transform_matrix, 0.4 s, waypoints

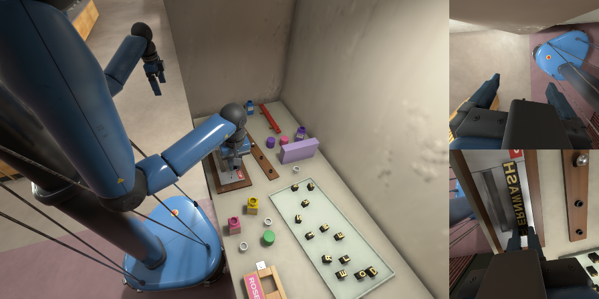R 341 -183 49, 0 0 -100, 94 -35 0, 17. L 300 329 143, 1 1 -100, -56 -83 -1, 94. Base. Camera 91 -536 629, 34 57 -75, 82 -57 -6
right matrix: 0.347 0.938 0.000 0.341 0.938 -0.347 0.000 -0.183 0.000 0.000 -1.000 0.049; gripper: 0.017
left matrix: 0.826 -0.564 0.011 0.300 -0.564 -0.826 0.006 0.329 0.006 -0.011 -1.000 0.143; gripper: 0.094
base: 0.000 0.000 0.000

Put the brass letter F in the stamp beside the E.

right matrix: 0.348 0.937 -0.001 0.342 0.937 -0.348 -0.001 -0.182 -0.002 -0.001 -1.000 0.040; gripper: 0.000
left matrix: 0.826 -0.563 0.011 0.300 -0.563 -0.826 0.010 0.329 0.003 -0.015 -1.000 0.143
base: 0.001 0.000 0.000
